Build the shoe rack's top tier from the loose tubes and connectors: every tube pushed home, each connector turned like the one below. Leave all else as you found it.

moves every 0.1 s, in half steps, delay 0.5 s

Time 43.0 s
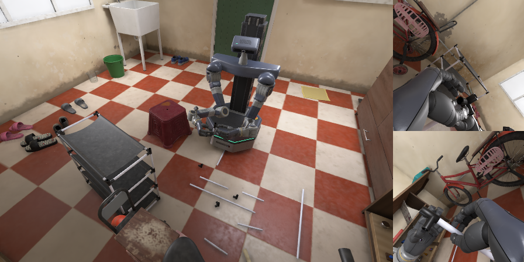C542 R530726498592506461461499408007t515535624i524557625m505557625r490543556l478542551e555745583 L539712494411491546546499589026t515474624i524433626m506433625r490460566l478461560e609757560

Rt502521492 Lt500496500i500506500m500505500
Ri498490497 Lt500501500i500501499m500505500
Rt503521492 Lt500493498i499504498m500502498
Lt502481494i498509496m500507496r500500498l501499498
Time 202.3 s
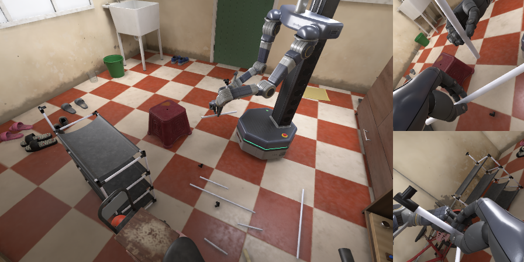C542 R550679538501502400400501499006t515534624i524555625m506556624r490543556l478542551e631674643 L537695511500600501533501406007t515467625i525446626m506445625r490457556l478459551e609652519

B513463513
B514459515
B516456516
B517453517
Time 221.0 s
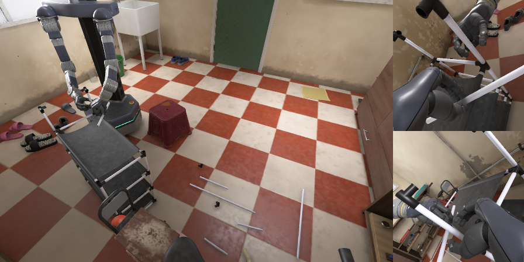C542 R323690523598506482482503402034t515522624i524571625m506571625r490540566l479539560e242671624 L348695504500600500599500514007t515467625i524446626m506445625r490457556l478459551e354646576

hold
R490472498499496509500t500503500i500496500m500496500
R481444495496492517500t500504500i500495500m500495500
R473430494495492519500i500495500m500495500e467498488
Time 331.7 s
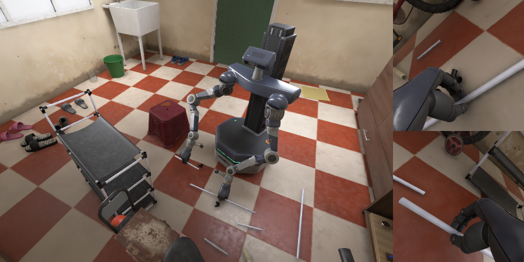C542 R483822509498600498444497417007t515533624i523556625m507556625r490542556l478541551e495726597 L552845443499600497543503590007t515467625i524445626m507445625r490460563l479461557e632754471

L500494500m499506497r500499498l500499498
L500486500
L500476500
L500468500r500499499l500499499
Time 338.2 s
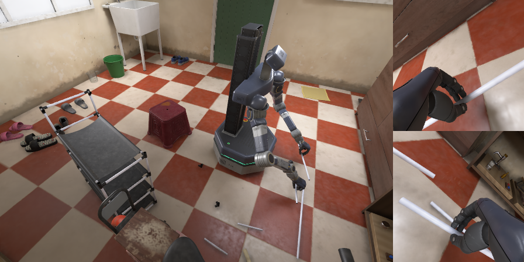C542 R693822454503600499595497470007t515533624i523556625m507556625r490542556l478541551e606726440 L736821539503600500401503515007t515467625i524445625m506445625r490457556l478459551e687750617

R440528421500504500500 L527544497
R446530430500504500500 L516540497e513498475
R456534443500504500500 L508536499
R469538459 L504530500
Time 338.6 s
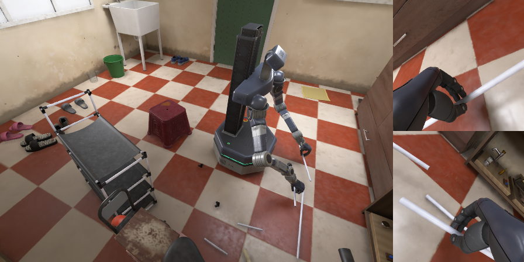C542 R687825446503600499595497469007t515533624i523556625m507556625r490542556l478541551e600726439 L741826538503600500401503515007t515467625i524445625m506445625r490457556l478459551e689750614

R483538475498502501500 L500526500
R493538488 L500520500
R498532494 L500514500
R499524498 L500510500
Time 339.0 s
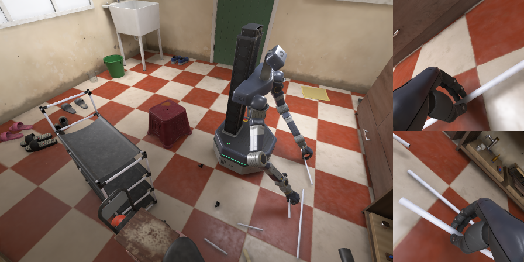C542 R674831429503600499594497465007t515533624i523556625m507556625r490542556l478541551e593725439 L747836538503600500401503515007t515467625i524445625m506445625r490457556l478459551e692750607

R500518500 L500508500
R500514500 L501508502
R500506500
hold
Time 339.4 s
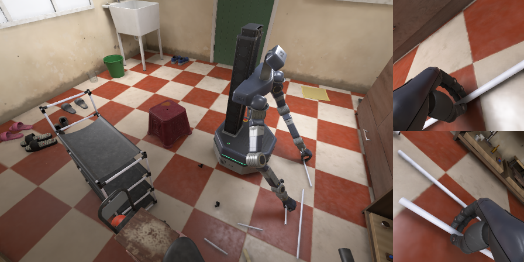C542 R670839423503600499593497464007t515533624i523556625m507556625r490542556l478541551e594731442 L748842538503600500401503515007t515467625i524445625m506445625r490457556l478459551e692751603

hold
hold
Rt501506498i500498499m499498499 Lt501494499i499503499m500503499
Rt501500500i500499500m500499500 Lt499500500i500501500m500501500
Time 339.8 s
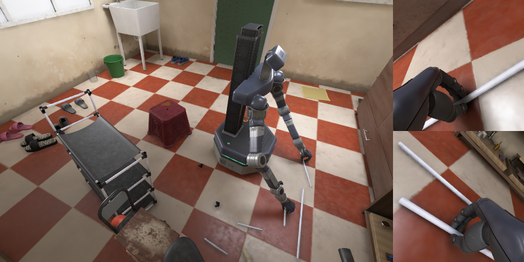C542 R670845422502600499593497464007t515533624i523556625m507556625r490542556l478541551e596735445 L748845538503600500401503514007t515467625i524445625m506445625r490457556l478459551e692751602

Rt500498500i500501500m500501500 Lt500501500i500498500m500498500
Rt500497500i500503500m501503500 Lt500502500i500497500m500497500
Rt500497500i500504500m500504500 Lt500503500i500496500m500496500
Rt500493500i500510500m500510500r500499502l500499501 Lt500507500i500490500m500491500r500501502l500501502
Rt500495500i500510500m500510500r501497503l501498505 Lt501507500i500489500m500490500r501503503l500501504
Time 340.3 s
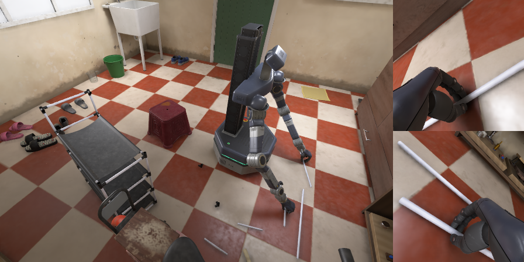C542 R670845422502600499593497464008t515533624i524556625m507556625r490542556l478541551e596735445 L748845538503600500401503515008t515468625i524445625m507445625r490457556l478459551e692751602

Rr500499506l500499504 Lr500502506l500501503
Rm500503500l500499503 Lt501502499r500501504l501501505
Rr500500503l500499504 Lr500500503
Rr500500502l501499504 Lt500499500r500500502l501501504
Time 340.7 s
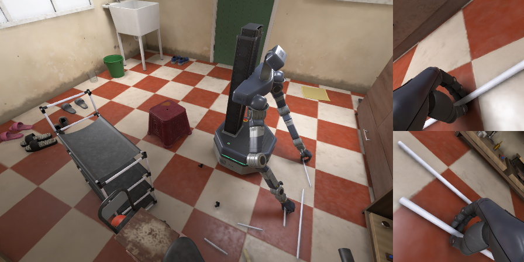C542 R670845422502600499593497464015t515530624i524559625m507559625r490542556l478541551e596735445 L748845538503600500401503515014t514471625i524441626m507441625r490457556l478459551e692751602

Rr500500502l501500504 Lt500499500r500500502
Rr500500502l501500502 Lr500500502
Rr500500502 Lr500500502l500500501
Rr500500502 Lr500500502
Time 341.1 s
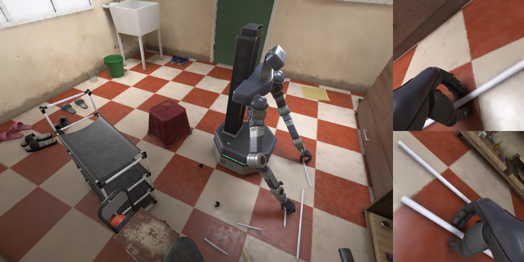C542 R670845422502600499593497464028t515525624i524568625m507568625r490540561l478540555e596735445 L748845538503600500401503515029t515476625i524432626m507432625r490460561l478460555e692751602

Lr500500502
hold
R500490500 L500492500t500501500i500499500m500498500
R500476500 L500476500
R497458499 L497454499
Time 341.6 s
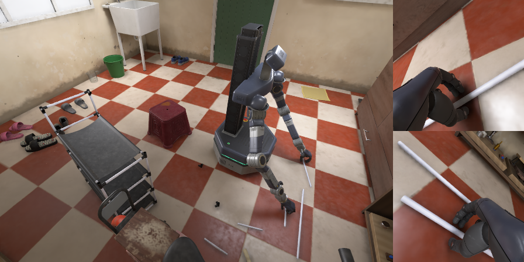C542 R670845422502600499593497464028t515525624i524568625m507568625r490540565l479539559e596735445 L748845538503600500401503515029t515475624i524431626m507432625r490460565l478461559e692751602

R493442499 L497432497t500501500e504490535
R481438497502504499500 L493418490494502502500e506486539
R469446494502512499500 L489412485486502504500e500488541
R458458488500520500500 L486410478477502508500e495490544
R446472482500528500500e439492511 L483412470470502511500e493492540
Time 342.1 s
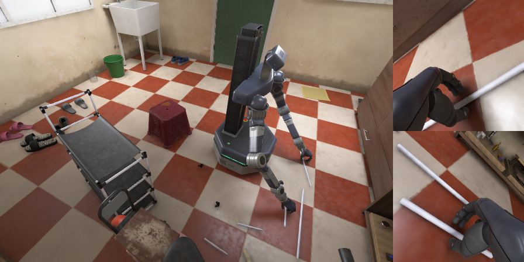C542 R670841422503600498593497464028t515525624i524568625m507568625r490540566l479539560e595733444 L748841538503600500401503515031t515476624i524431626m507430625r490460566l478461559e692751603

R437484479500534500500e435504521 L481412467466502512500e493492535
R431492477500536500500 L480412463464502513500e496492530
R429494476500536500500 L479414461463502511500e496492526
R429494476500536500500 L479414461463502511500e496492521
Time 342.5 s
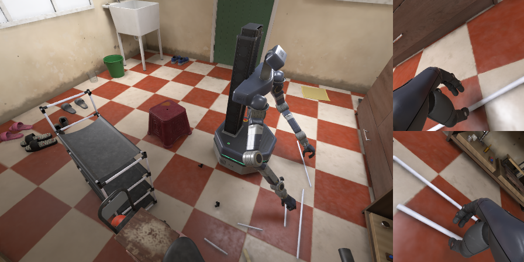C542 R665829421503600499591497458028t515525624i524568625m507568625r490540566l479539560e587724439 L746823535501600492401502515031t515477624i524430626m507430625r490460566l478461559e692749612

R429494476500536500500 L479414461464502513500e498492516
R429496476500536500500 L479416461464502513500e498494512
R426496475500536500500 L479418461463502511500e498496510
R429494476500536500500 L479416461463502511500e499498507
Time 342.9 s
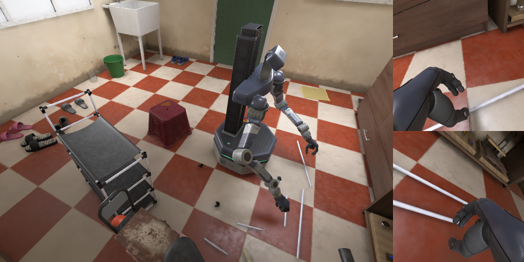C542 R651826416503600498577497437028t515525624i524568625m507568625r490540566l479539560e573724443 L741804526492594467401498517031t515477624i524430626m507430625r490460566l478461559e690747620

R429494476500536500500 L479416461464502513500e501500502
R429494476501536502500 L479416461464502513500e498502496
R429494476501536502500 L478416459463502511500e499504492
R429496476498536501500 L478416459463502511500e500508489
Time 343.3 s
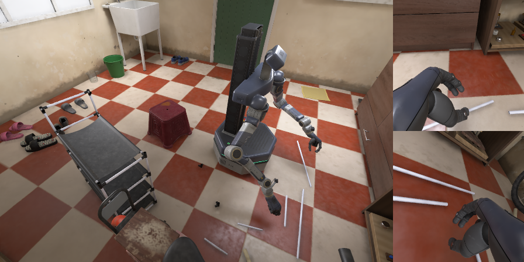C542 R635825410502600497557497418028t515525624i524568625m507568625r490540566l479539560e561727452 L737785516484581444402494519031t515477624i524430626m507430625r490460566l478461559e690746624

R427496477498536501500 L478418459463502511500e498510486
R429494476500536500500e485492511 L478418459463500511500e498510479
R428494474500536500500e489480494 L478418459463500511500e498512475
R428494474500536500500e492478491 L478418459464502513500e497514468
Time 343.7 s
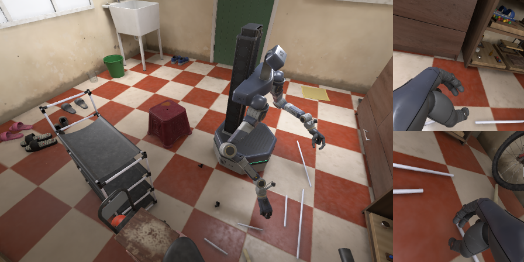C542 R619824405501600498532497405028t515525624i524568625m507568625r490540566l479539559e553728460 L732765507477561424403491523031t515477624i524430626m507430625r490460566l478461559e689746624

R427494477500536500500e492480491 L477418457464502513500e495516463
R429494476500536500500e494484492 L477418457463502511500e495516459
R444496481501526502500e496490495 L482438468471502508500e495514467
R475496491500512500500e499496498 L492470486485500504500e496506485
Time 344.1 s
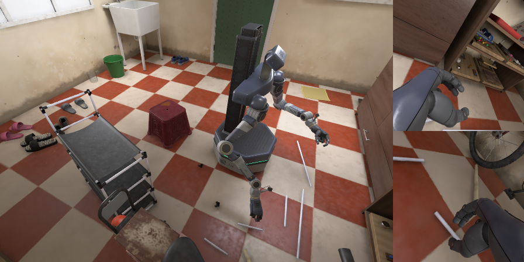C542 R605823400501600497509497400028t515525624i524568625m507568625r490540566l479539560e549729465 L728749498472540412404490526031t515477624i524430626m507430625r490460566l478461559e689748621

Le498502496
hold
L499500503
R502520499
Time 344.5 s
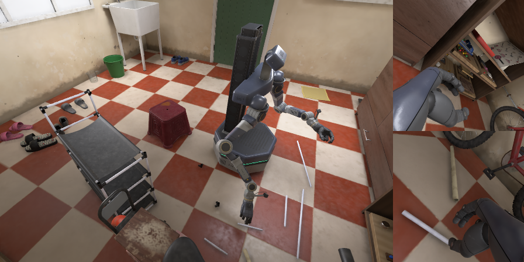C542 R588822394500600497479497402028t515525624i524568625m507568625r490540566l479539560e547724463 L722728487468510406405489531031t515477624i524430626m507430625r490460566l478461559e689751613

R501560497
R502580499e544550496
R502572499
R502554499
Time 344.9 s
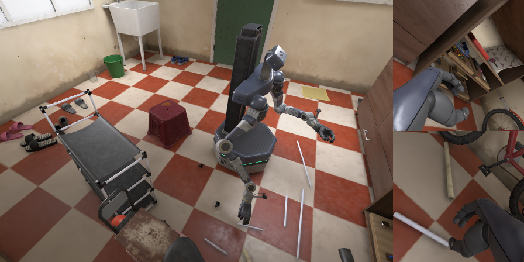C542 R586822393500600497476497403028t515525624i524568625m507568625r490540566l479539560e547724463 L722726486468505405406489531031t515477624i524430626m507430625r490460566l478461559e688752611

R500542500
R499532498
R499520498
R501510502
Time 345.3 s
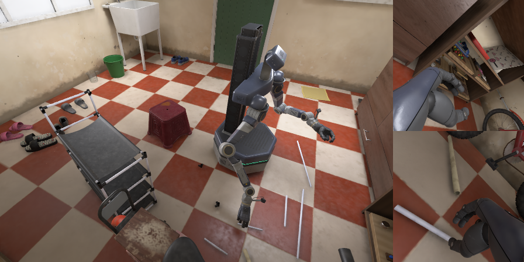C542 R586835393500600497476497403028t515525624i524568625m507568625r490540566l479539560e552731463 L722726487468506405406489531031t515477624i524430626m507430625r490460566l478461559e688752611

R500502500
hold
hold
Rt500505500i500495500m500495500
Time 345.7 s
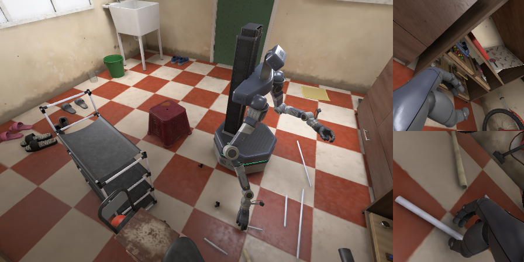C542 R586844392500600497476497403028t515525624i524568625m507568625r490540566l479539560e559737463 L722726487468506405406489531031t515477624i524430626m507430625r490460566l478461559e688752611

hold
Ri500495500
Rt501506500i500495500m500495500
Rt501507500i500495500m500495500
R500500500i500495500
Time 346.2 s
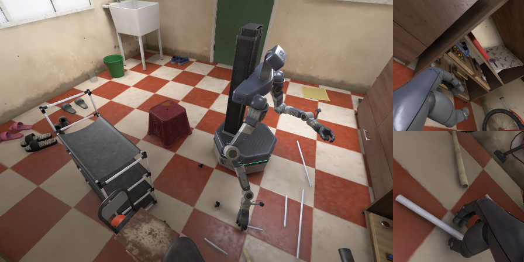C542 R587845392500600497476497403028t515525624i524568625m507568625r490540566l479539559e560738463 L722726487468505405406489531031t515477624i524430626m507430625r490460566l478461559e688752611

Rt501509499i500494500m500495500
R497500499t501509499i500494500m500495500
Rt501509499i500494500m500495500
Rt500502499i500499499m500495500
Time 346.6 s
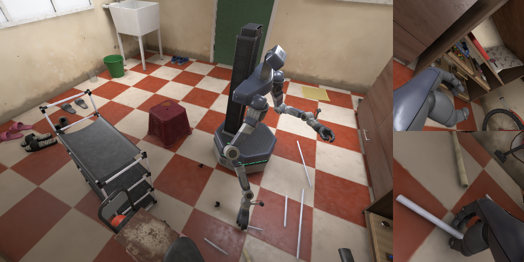C542 R587845393500600498476498403021t514526625i524562626m507562625r490540566l479539560e560738463 L722726487468505405406489531031t515477624i524430626m507430625r490460566l478461559e688752611

Rt500506498i499497499m499498499
R500502500t501511497i498495498m499497498r500500498l500501498
Rt501514496i498494498m499497497r500500497l501500497
hold
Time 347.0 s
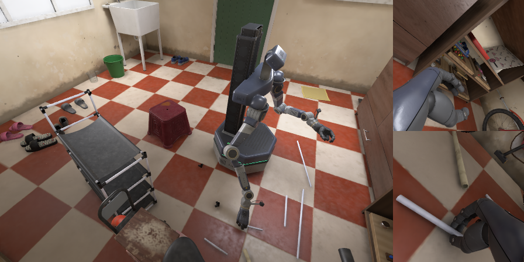C542 R587845393500600497476498403009t515532625i524556626m507556626r490540566l479539560e560738463 L722726487468505405406489531031t515477624i524430626m507430625r490460566l478461559e688752611

Ri499494498m500495498r500500497l501500497
Rr500500497
Rl500500498
Rr500500497l500500498
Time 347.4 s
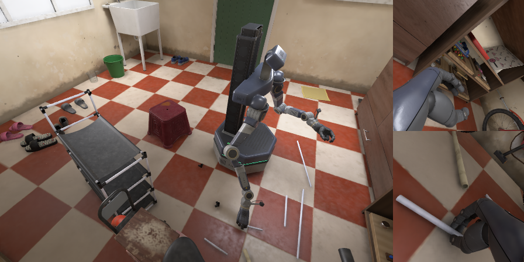C542 R587845392500600497476497403008t515532625i524555626m506555625r490540565l479539559e560738464 L722726487468505405406489531031t515477624i524430626m507430625r490460566l478461559e688752611

hold
Rr500501497l500501498
hold
hold
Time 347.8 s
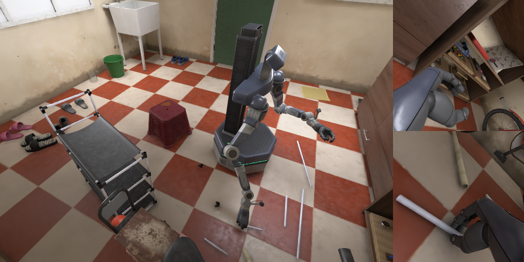C542 R587845393500600497476497403007t515533625i524555626m507555625r490540561l479539555e560738464 L722726487468505405406489531031t515477624i524430626m507430625r490460566l478461559e688752611

R500492500r500501499l500501499
R500484500
R499470498
R500458500r499501499l500501499
R504448505
R509442507e468464496
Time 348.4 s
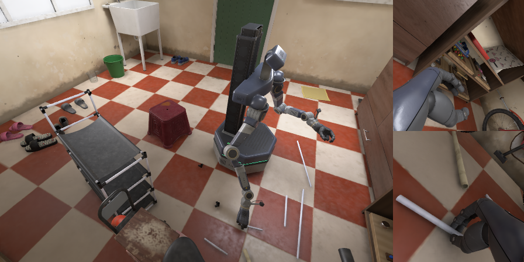C542 R587845393500600497476497403007t515533625i524555626m507555625r490541558l479540553e560738464 L722726487468505405406489531031t515477624i524430626m507430625r490460566l478461559e688752611

R520438511503496497500
R533436521507492491500
R548440530510488483500e466448493
R559444536514486477500e473442483
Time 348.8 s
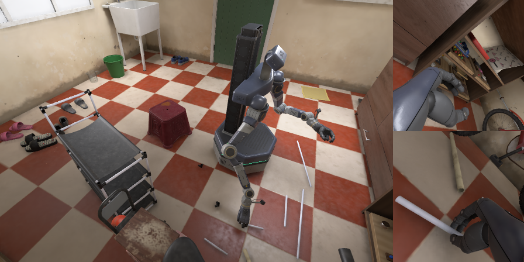C542 R587838392500600497476497403007t515533625i524555626m507555625r490542557l478541551e556735464 L722726487468505405406489531031t515477624i524430626m507430625r490460566l478461559e688752611

R567446541515484474500e480442478
R572446545515482474500
R574448547515482474500
R573448545515482474500
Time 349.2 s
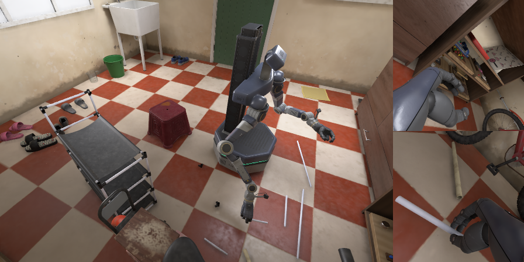C542 R591826395503600499479500402007t515533625i524555626m507555625r490542556l478542551e549727463 L722726487468505405406489531031t515477624i524430626m507430625r490460566l478461559e688751611

R573448545515482474500
R573448543515484474500e514440461
R575448544515484474500e524438455
R575448544515482474500e532440454
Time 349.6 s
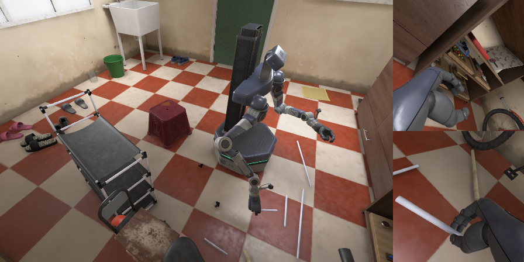C542 R608813406522597513494514401007t515533625i524555626m507555625r490542556l478542551e544715460 L722726487468505405406489531031t515477624i524430626m507430625r490460566l478461559e688752611

R573450545515482474500e540438452
R573450545515482474500e560426442
R573450545515484474500e585414435
R575448544515484474500e603420441
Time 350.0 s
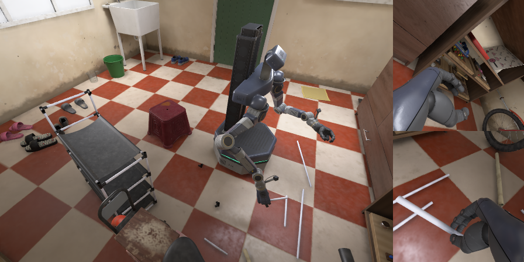C542 R625801416537589527510525404007t515533625i524555626m507555625r490542556l478542551e545704454 L722726487468505405406489531031t515477624i524430626m507430625r490460566l478461559e688752611

R575448544515484474500e585444459
R577450548516482476500e565472474
R576450546515482474500e545490483
R576450546515484474500e528504488
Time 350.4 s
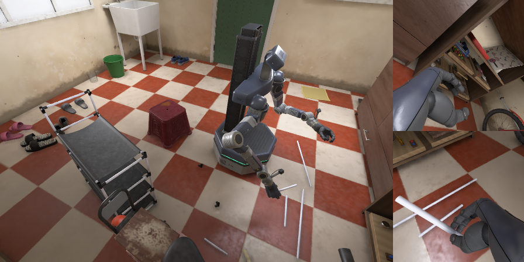C542 R642790427549576543528532410007t515533625i524555626m507555625r490542556l478542551e553690444 L722726487468506405406489531031t515477624i524430626m507430625r490460566l478461559e688752611

R576450546515484474500e524516490
R576450546515484474500e524522490
R576452546515484474500e534522488
R575452544513484475500e538524488
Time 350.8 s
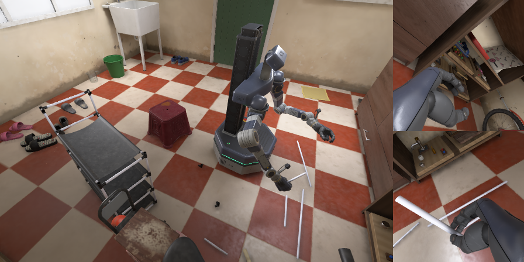C542 R658779437555561557546535418007t515533625i524555626m507555625r490542556l478542551e571678434 L722726487468505405406489531031t515477624i524430626m507430625r490460566l478461559e688752611

R577450543513484475500
R578450545515482474500
R578450545515482474500
R576452546515484474500
